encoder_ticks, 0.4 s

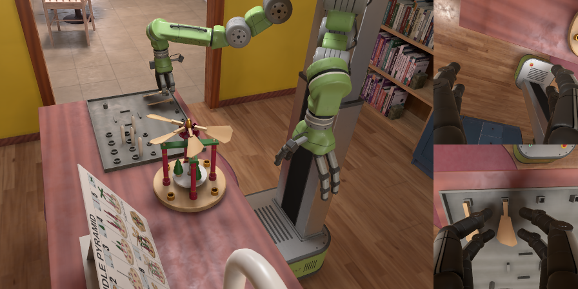R joints 23 -11 51 55 45 -124 -69, 446 -343 81, -7 5 -100, 0 100 5, 37, tips 19 -26 147, 18 27 147, -18 26 147, -18 -26 147. L joints 50 -25 94 47 66 -155 122, 334 497 279, 0 1 -100, 27 -96 -1, 126, tips 18 74 147, 18 -74 147, -18 -74 147, -18 74 147. Torso joints 843. Base. Camera 810 1034 879, -32 -72 -61, -93 38 4
2306,1928,2629,2670,2558,633,1259,37,19,-26,147,18,27,147,-18,26,147,-18,-26,147,2615,1767,3114,2583,2801,283,3439,126,18,74,147,18,-74,147,-18,-74,147,-18,74,147,843,0,0,2048

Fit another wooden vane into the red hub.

2313,1959,2583,2645,2544,678,1226,37,19,-26,147,18,27,147,-18,26,147,-18,-26,147,2615,1767,3114,2583,2801,283,3439,126,18,74,147,18,-74,147,-18,-74,147,-18,74,147,843,0,0,2048
